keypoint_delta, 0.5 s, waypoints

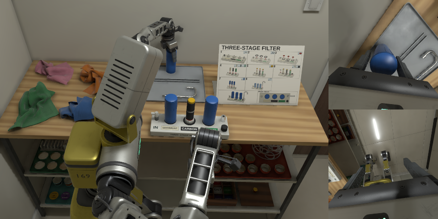R 122 825 530, 0 100 0, -1 0 -100, 110. L 53 984 1460, 16 98 7, 43 0 -90, 68. Base. Camera 1938, 1 69 72, 100 -1 0

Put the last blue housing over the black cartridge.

R500500500 L500504501490500520512500478 B500500500
